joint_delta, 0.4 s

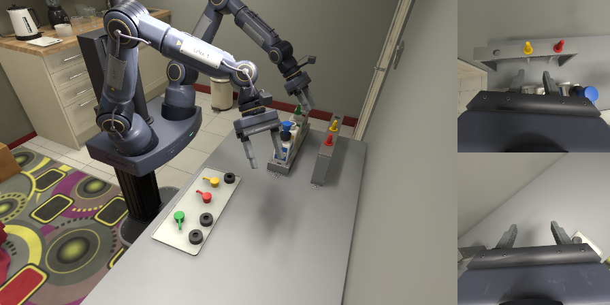R joints -30 32 -22 85 -47 50 71, 611 -220 265, 50 -36 -79, -58 -81 0, 72. L joints -3 28 1 92 -32 23 13, 631 200 224, 64 -11 -76, -16 -99 0, 39. Torso joints 526. Base. Camera 766 -763 722, -35 71 -62, 90 44 0

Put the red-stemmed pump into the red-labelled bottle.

R500499500501500500500500 L420619483341491561554500 B500500500
